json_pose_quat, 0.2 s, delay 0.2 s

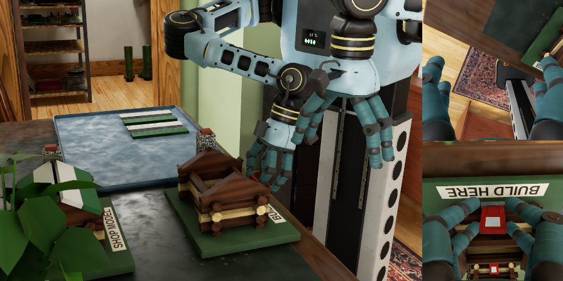R 376 22 70, 29 -11 -95, 45 89 3, 29, tips 19 -23 131, 19 23 131, -19 23 131, -19 -23 131. L 508 264 254, 0 0 -100, 0 -100 0, 112, tips 19 66 131, 19 -66 131, -19 -66 131, -19 66 131. Base. Camera 1165 617 527, -68 -64 -35, -69 72 1
{"right": {"position": [0.376, 0.022, 0.070], "rotation": [0.156, 0.232, 0.960, -0.020], "gripper": 0.029, "thumb": [0.019, -0.023, 0.131], "index": [0.019, 0.023, 0.131], "middle": [-0.019, 0.023, 0.131], "ring": [-0.019, -0.023, 0.131]}, "left": {"position": [0.508, 0.264, 0.254], "rotation": [0.001, 1.000, 0.000, -0.001], "gripper": 0.112, "thumb": [0.019, 0.066, 0.131], "index": [0.019, -0.066, 0.131], "middle": [-0.019, -0.066, 0.131], "ring": [-0.019, 0.066, 0.131]}, "base": [0.000, 0.000, 0.000]}

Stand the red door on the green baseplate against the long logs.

{"right": {"position": [0.384, 0.022, 0.070], "rotation": [0.085, 0.231, 0.969, -0.027], "middle": [-0.019, 0.008, 0.127], "ring": [-0.019, -0.006, 0.126]}, "left": {"position": [0.507, 0.264, 0.254]}}
